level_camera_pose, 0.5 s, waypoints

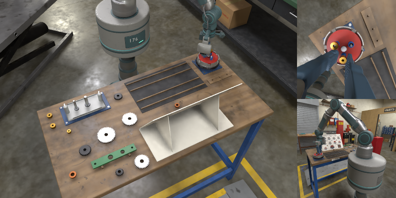R 305 997 1161, 1 100 0, -33 0 -95, 24. Base. Camera 1084, -1 77 64, 100 1 0
R576749540501600500467500405024 B500500500

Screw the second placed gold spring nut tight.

R579749540501600500550499414024 B500501500
